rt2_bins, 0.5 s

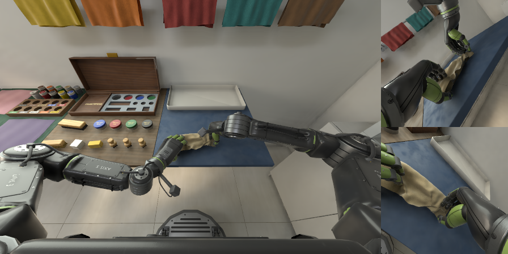R 445 -106 836, -5 0 -100, 98 19 -5, 24, tips 15 28 124, 21 66 125, 4 67 125, -13 67 122, -27 69 109. L 399 43 833, 55 -21 -81, -67 47 -57, 42, tips 15 -18 125, 21 -75 125, 4 -76 126, -13 -76 122, -27 -78 109. Base. Head 0 49. Camera 100 0 1324, 66 0 -75, 0 -100 0

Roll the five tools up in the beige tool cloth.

0 128 128 125 128 128 128 192 128 128 128 128 128 128 128 128 128 128 128 128 128 128 128 136 127 128 128 128 128 143 128 128 128 128 128 128 128 128 128 128 128 128 128 128 128 128 128 128 128 128
